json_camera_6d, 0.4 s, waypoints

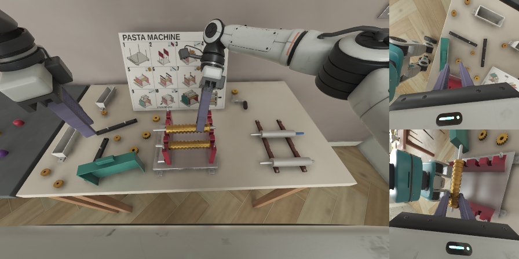R 17 -11 441, -18 96 22, -2 -23 97, 30. L -271 -8 350, 0 60 80, -53 -68 51, 29. Base. Head 0 53. Camera 493, 0 -60 -80
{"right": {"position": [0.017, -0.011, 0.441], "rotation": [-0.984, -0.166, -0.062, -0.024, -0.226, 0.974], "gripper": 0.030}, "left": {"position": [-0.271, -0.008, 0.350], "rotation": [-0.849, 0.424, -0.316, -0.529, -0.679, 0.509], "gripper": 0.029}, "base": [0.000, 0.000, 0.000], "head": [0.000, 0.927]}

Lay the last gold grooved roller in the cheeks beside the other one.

{"right": {"position": [0.017, -0.010, 0.442], "rotation": [-0.983, -0.173, -0.068, -0.026, -0.231, 0.973], "gripper": 0.000}, "left": {"position": [-0.271, -0.007, 0.349], "rotation": [-0.849, 0.423, -0.316, -0.528, -0.679, 0.510], "gripper": 0.029}, "base": [0.000, 0.000, 0.000], "head": [-0.016, 0.923]}
